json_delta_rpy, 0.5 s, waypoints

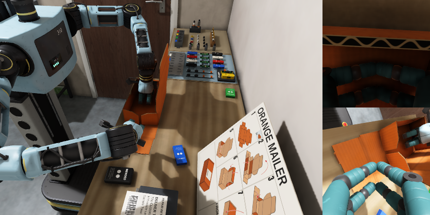R 449 -222 93, -11 71 -69, 36 68 64, 0, tips 18 -6 132, 19 7 132, -19 6 132, -19 -8 132. L 436 66 -9, -3 0 -100, -1 100 0, 0, tips 19 5 106, 19 -5 106, -19 -4 105, -19 5 105. Base. Camera 613 -686 634, -11 74 -66, 99 14 0

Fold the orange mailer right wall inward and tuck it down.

{"right": {"position": {"x": 1.3, "y": -24.3, "z": -34.3}, "rotation": {"roll": -8.8, "pitch": -16.9, "yaw": 13.4}, "thumb": {"thumb_x": 0.0, "thumb_y": 5.0, "thumb_z": -2.0}, "index": {"index_x": 0.0, "index_y": -6.9, "index_z": -2.9}, "middle": {"middle_x": 0.0, "middle_y": -6.1, "middle_z": -3.1}, "ring": {"ring_x": 0.0, "ring_y": 4.8, "ring_z": -3.0}}, "left": {"position": {"x": 0.1, "y": 1.5, "z": -10.0}, "rotation": {"roll": 0.2, "pitch": 0.5, "yaw": 0.0}, "thumb": {"thumb_x": 0.0, "thumb_y": -11.3, "thumb_z": -8.3}, "index": {"index_x": 0.0, "index_y": 17.2, "index_z": -14.3}, "middle": {"middle_x": 0.0, "middle_y": 17.2, "middle_z": -13.2}, "ring": {"ring_x": 0.0, "ring_y": -17.3, "ring_z": -13.2}}, "base": {"forward": 0.1, "left": -0.1, "turn_left": 0.0}}
